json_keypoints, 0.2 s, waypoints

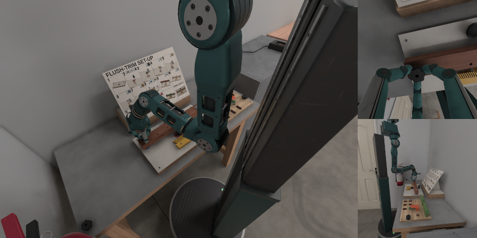R 368 -36 90, -1 0 -100, -95 -31 1, 25, tips 0 -21 152, 17 10 152, -19 11 152. Base. Camera 17 343 709, 27 -63 -72, -94 -35 -5
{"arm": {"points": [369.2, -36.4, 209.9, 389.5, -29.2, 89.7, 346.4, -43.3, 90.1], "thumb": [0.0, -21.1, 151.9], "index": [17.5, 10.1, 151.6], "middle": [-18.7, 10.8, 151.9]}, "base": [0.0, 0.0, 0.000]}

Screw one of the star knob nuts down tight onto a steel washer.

{"arm": {"points": [369.0, -35.3, 210.9, 383.6, -33.7, 90.8, 353.5, -37.1, 90.9], "thumb": [0.0, 1.6, 140.1], "index": [-8.5, -4.9, 134.6], "middle": [8.3, -5.2, 133.9]}, "base": [0.1, 0.0, 0.000]}
